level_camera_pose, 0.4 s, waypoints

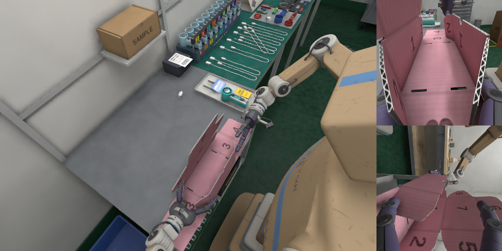R 142 746 442, -55 18 -81, -12 -98 -13, 126, tips 0 -76 145, 0 74 147. L -18 821 278, 51 34 79, 84 2 -55, 122, tips 0 68 148, 0 -70 147. Base. Camera 1644, -6 81 58, 100 7 0
R536687361445518419488402487126t500500500i500500500 L496705319551534579584502445122t500500500i500500500 B500500500

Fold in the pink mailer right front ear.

R526687353444517419490401486121t500503502 L497706319553534577582501443108t500482504i500541505
